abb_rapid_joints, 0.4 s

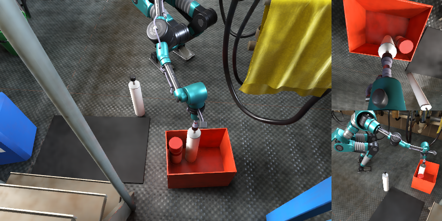R joints 105 38 -48 26 -120 65 -3, 666 -420 330, 17 -7 -98, -25 -97 3, 0. Torso joints 6. Camera 988 -815 1155, -46 35 -82, 63 78 -3
MoveAbsJ [105.2,37.6,-48.3,25.5,-120.1,65.1,-3.2], vmax, fine, tool0;
g_MoveTo 0.0;
Set_torso [5.7];

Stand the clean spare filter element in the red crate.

MoveAbsJ [104.7,38.0,-48.4,26.6,-120.1,65.1,-2.6], vmax, fine, tool0;
g_MoveTo 40.0;
